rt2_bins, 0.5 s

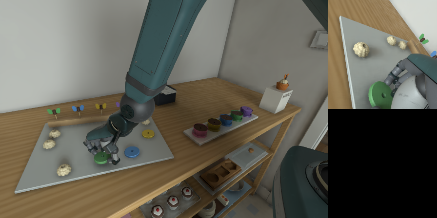R 564 8 841, 0 0 -100, 100 -1 0, 26, tips 16 18 107, 16 76 108, 6 43 69. Base. Camera 268 265 1213, 36 -81 -47, -90 -44 7

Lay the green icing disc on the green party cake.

0 91 73 161 128 128 96 225 128 128 128 128 128 128 128 128 126 128 128 128
